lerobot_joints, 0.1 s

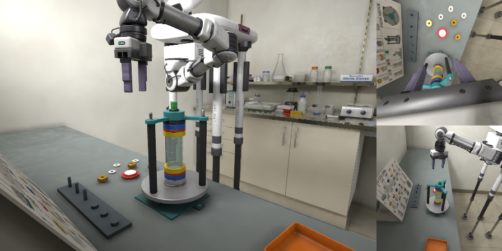R joints -77 108 76 91 71 102 51, 695 245 282, 1 0 -100, -93 -36 -1, 64. Torso joints 676. Base. Camera 1077 737 302, -76 -61 -20, -63 78 0
{"j1.pos": -76.7, "j2.pos": 108.0, "j3.pos": 76.4, "j4.pos": 90.5, "j5.pos": 71.3, "j6.pos": 102.3, "j7.pos": 50.7, "grip.pos": 58, "t1.pos": 675.5, "forward.pos": 0.0, "left.pos": 0.0, "turn_left.pos": 0.0}

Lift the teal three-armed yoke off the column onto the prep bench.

{"j1.pos": -78.6, "j2.pos": 107.3, "j3.pos": 77.0, "j4.pos": 83.3, "j5.pos": 73.6, "j6.pos": 103.9, "j7.pos": 61.0, "grip.pos": 58, "t1.pos": 675.5, "forward.pos": 0.0, "left.pos": 0.0, "turn_left.pos": 0.0}
